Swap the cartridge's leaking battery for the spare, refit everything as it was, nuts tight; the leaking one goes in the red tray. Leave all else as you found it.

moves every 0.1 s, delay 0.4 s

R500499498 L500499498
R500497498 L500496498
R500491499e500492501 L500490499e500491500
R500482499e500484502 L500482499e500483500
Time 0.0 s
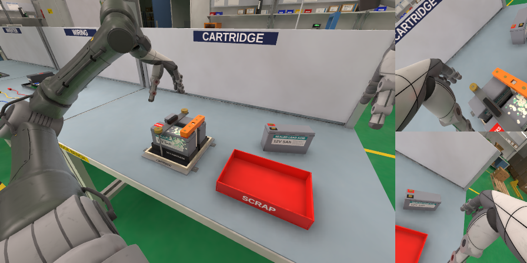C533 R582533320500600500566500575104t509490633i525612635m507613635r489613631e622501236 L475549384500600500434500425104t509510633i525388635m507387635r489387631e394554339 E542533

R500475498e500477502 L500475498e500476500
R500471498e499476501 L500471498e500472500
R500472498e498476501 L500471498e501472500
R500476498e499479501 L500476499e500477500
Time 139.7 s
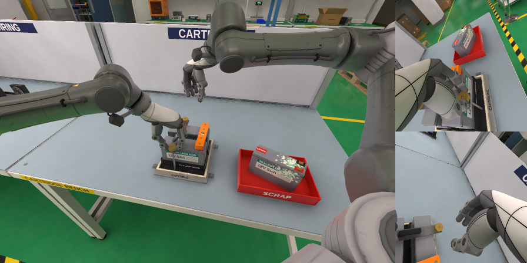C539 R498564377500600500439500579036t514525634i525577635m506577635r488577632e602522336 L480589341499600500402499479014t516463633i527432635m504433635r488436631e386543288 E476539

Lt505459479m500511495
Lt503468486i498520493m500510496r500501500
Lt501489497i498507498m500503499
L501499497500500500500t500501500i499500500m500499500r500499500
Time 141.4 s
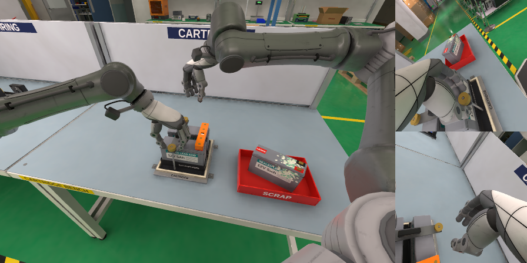C539 R498564377500600500439500579036t514525634i525577635m506577635r488577632e601522336 L481589341500600500400500502031t515473634i525425635m506426635r488425631e388545290 E476539

L500499498501460500500
L500499498501461500500
L500499499501463500500i500501500m500501500r500502500
L500499499500476500500t501496500i500504500m500505500r500505500
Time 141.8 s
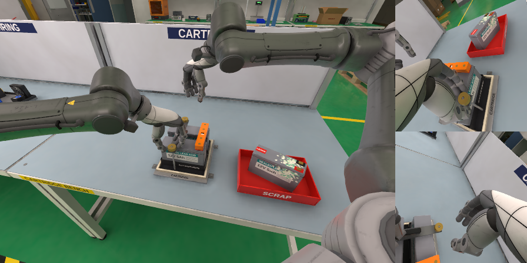C539 R498564377500600500439500579036t514525634i525577635m506577635r488577632e601522336 L481589341500600500418499442031t515474634i525426635m506426635r488425631e382539285 E476539

L500499499500491500500t501493500i500508500r500505500
Lt501491501i500504500m500505500r500505500
Lt500498500i500504500m500505500r500505500
Lt500501500i500501500m501500500r500505500
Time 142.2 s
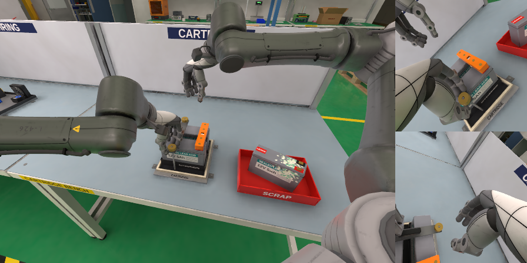C539 R498564377500600500439500579036t514525634i525577635m506577635r488577632e601522336 L481589341500600500459500409031t515473634i525427635m506426635r488426631e385540287 E476539

Lt502478492i498514495m500505497r500504500
Lt505458480i497525490m499511495
L499499499500503500500t505459480i497524490m499511495
L499499499500515500500t505458478i496525489m500511495
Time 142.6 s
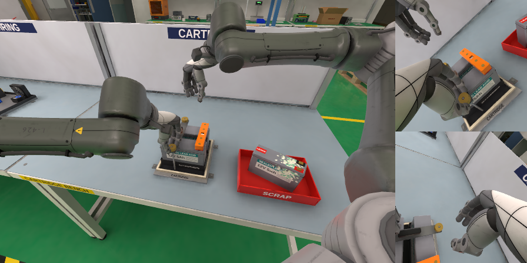C539 R498564377500600500439500579036t514525634i525577635m506577635r488577632e601522336 L481589341500600500461500408020t515468634i525431636m506432636r488433631e386540288 E476539

L500499500500529500500t506456475i494526488m500513495
L500499500500538500500t507453472i492528486m500516493r500501500e490493491
L500499500500540499500t506456476i491526488m500516494r500503500
L500499501500541499500t505461480i493525489m501513495
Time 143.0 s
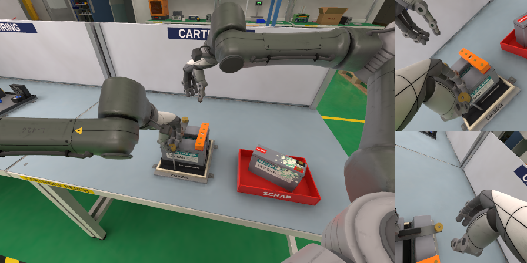C539 R498564377500600500439500579036t514525634i525577635m506577635r488577632e601522336 L481589341500600500458500409014t516464633i527434635m506434634r488436631e386540288 E476539

L500499501500541500500t504465484i495523491m502512496
L499499503501541500500t503470487i497520492m502511495
L498499505501541499500t502475490i498512495m501511495
L498499506500541499500t502480493i499509497m501511496
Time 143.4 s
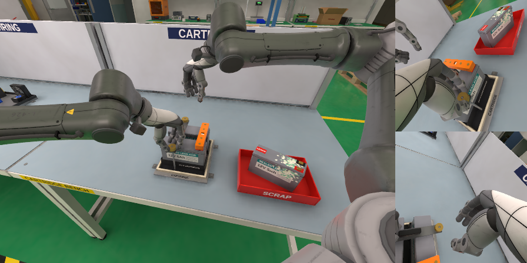C539 R498564377500600500439500579036t514525634i525577635m506577635r488577632e601522337 L481589340500600499420499440014t516464633i525434635m504433635r488438632e382538285 E476539

L500498506500538499500t501482494i499507497m500510496
L502498505500526499500t501482494i498507497
Lt502481493
Lt502478492i497511496m500511496
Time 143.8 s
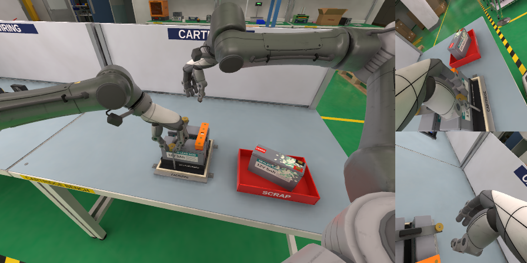C539 R498564377500600500439500579036t514525634i525577635m506577635r488577632e601522337 L481589340499600500401499486012t516463633i524439634m506430636r488439631e385540288 E476539

Lt502475490i497513495m500512496
Lt502480492i498510496m500509496
Lt500493498i500504499m500503499
Lt500501500i500499500m500499500
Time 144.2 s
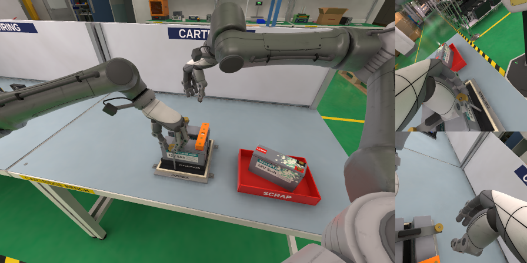C539 R498564377500600500439500579036t514525634i525577635m506577635r488577632e601522337 L481589340501600500402501522013t516463633i526437634m506430636r488439631e391545292 E476539

L502499503501500500500r500499500
Li499499500m500499500r500498500
Lt500499500i499499500m500499500r500498500
L501497501t500501499i499499499m500496499r500496500
L500490499t499505499i499494499m500494499r500492500
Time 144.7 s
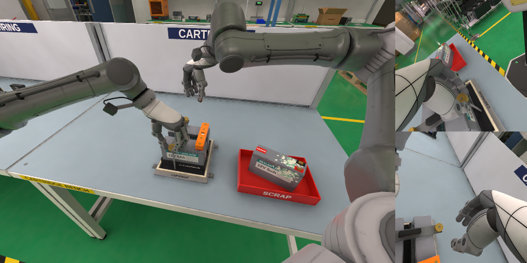C539 R498564377500600500439500579036t514525634i525577635m506577635r488577632e601522337 L481589340500600500402500522017t516466634i526436635m506429636r488439631e392545293 E476539

L499480498t499508500i499491500m500494500r500487500
L494468499i499491500m500498500r500489500
L489460501t499503501i500496501e500479498
L483457502e498475495
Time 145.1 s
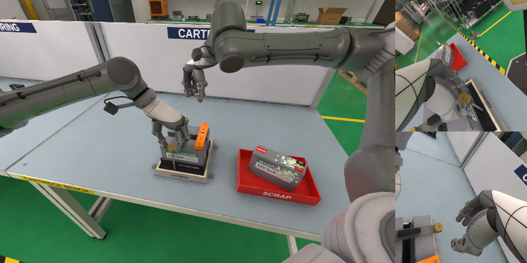C539 R498564377500600500439500579036t514525634i525577635m506577635r488577632e601522336 L481589341500600500402500522023t515469634i526432635m506427636r488435631e392545292 E476539

L479460502
L481470502i500501500
L487479502
L493490500
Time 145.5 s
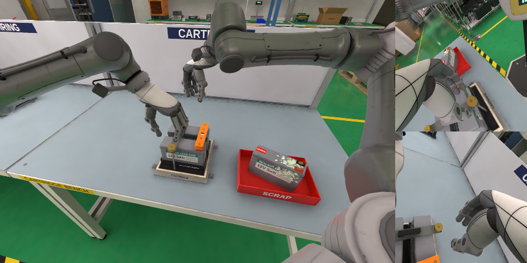C539 R498564377500600500439500579036t514525634i525577635m506577635r488577632e601522336 L479578341500600500402500522037t514476634i525423635m506423636r488423631e391539291 E476539

L497495499
hold
hold
hold
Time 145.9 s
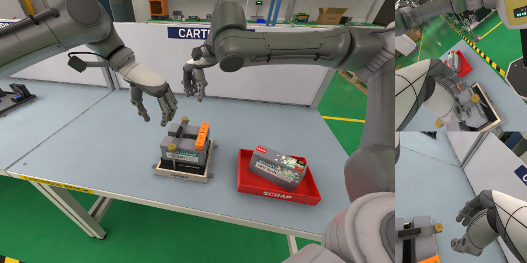C539 R498564377500600500439500579036t514525634i525577635m506577635r488577632e601522336 L472564343501600500402500522036t514476634i525423636m506423636r488423631e390532289 E476539

L500501499500497500500t501496500i500504500m500504500r500504500
L501503498500493500500t500497500i500502500m500501500r500505500
L503505498500487500500t501489498i499506499m500503499
L504506497500483500500t500498500i500503500m500503500
L504508497500481500500t500496499i500503499m500502499
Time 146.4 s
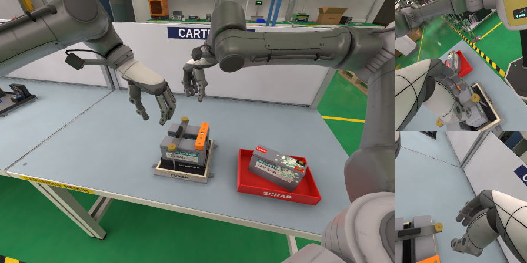C539 R498564377500600500439500579036t514525634i525577635m506577635r488577632e601522336 L471564343500600500402500522036t514475634i525423636m506423636r488423631e390531289 E476539

L504508497501480500500t501489497i500507498m500504499e489493490
L504508497501480500500t500501500i501500500m501500500
L504507498500480500500t500495499i500503500m500502500
L504508498500480500500t499507502i500496501m500499501
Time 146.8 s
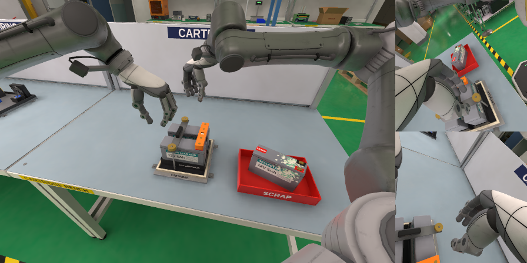C539 R498564377500600500439500579036t514525634i525577635m506577635r488577632e601522336 L473566342500600500400500502024t515468634i525429635m506428635r488428631e387531287 E476539

L505508498501480499500
L505508497501480499500i500497501
L504508497500480500500
L505507497500480500500t500501500e501490497
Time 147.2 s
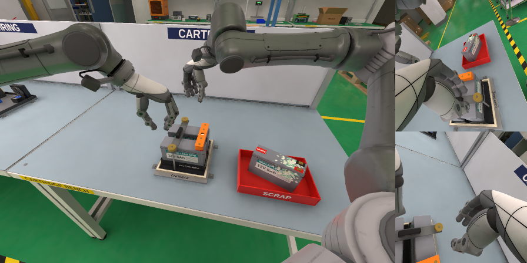C539 R498565377500600500439500579036t514525634i525577635m506577635r488577632e601522336 L474571342499600499403499474017t516464633i525432635m506429635r488428631e383528283 E476539

L505508497501480500500
L504508497501480500500
L504509498500480500500
L504509498500480499500
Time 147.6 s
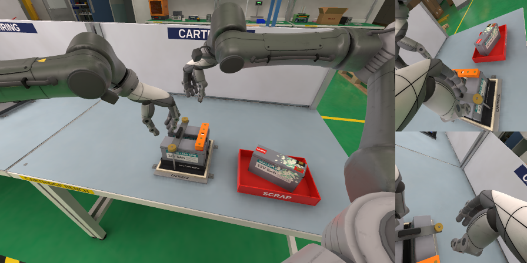C539 R498565377500600500439500579036t514525634i525577635m506577635r488577632e601522336 L476574342500600499415499448024t515469634i525429636m506429635r488428631e382525280 E476539

L505510497500480500500
L505511497500480500500
L505513498500481500500
L503516498501485500500
